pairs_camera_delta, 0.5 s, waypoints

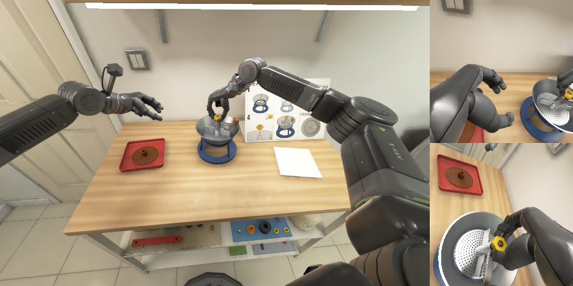R 12 -108 645, -3 73 68, -87 -35 34, 21, tips 16 28 124, 24 64 125, 6 65 125, -10 41 57, -22 41 51. L -201 -107 569, 68 40 61, 25 66 -71, 44, tips 15 -17 124, 24 -76 125, 7 -76 125, -10 -40 66, -22 -39 60. Base. Head -20 41. Camera 552, 1 -73 -68

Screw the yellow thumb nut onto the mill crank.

R: position x=+1 y=+0 z=+1 rotation rx=-1.7 ry=+39.7 rz=+36.7 grip=-16 thumb thumb_x=+0 thumb_y=+21 thumb_z=-6 index index_x=-2 index_y=-9 index_z=-3 middle middle_x=+0 middle_y=-10 middle_z=-3 ring ring_x=+0 ring_y=+2 ring_z=-1 little little_x=+0 little_y=+1 little_z=+0 | L: position x=+0 y=+0 z=+0 grip=-1 thumb thumb_x=+0 thumb_y=+0 thumb_z=+0 index index_x=+0 index_y=+0 index_z=+0 middle middle_x=+0 middle_y=+0 middle_z=+0 ring ring_x=+0 ring_y=+0 ring_z=+0 little little_x=+0 little_y=+0 little_z=+0 | base forward=+0 left=+0 turn_left=+0.0
